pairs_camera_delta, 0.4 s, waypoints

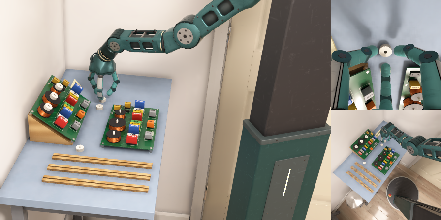R -233 -63 1832, -7 85 52, 82 34 -45, 33, tips 0 -25 153, 21 12 152, -21 12 152. Base. Camera 949, 7 -85 -52

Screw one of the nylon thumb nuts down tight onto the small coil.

position x=-2 y=+17 z=+10 rotation rx=+0.1 ry=+0.0 rz=+0.0 grip=+1 thumb thumb_x=+0 thumb_y=+0 thumb_z=+0 index index_x=+0 index_y=+0 index_z=+0 middle middle_x=+0 middle_y=+0 middle_z=+0
